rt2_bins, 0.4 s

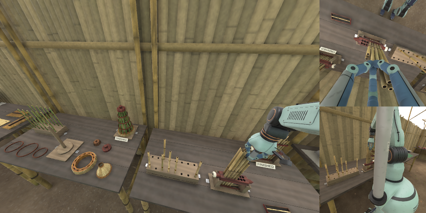R 436 -159 352, 0 1 -100, 21 98 1, 0, tips 0 -6 147, 6 4 148, -6 4 147. Base. Head 11 34. Camera 57 227 854, 82 16 -56, 19 -98 0

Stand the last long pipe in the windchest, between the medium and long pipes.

0 128 128 132 128 128 128 255 128 127 127 128 128 126 129 127 126 128 128 128 128 128
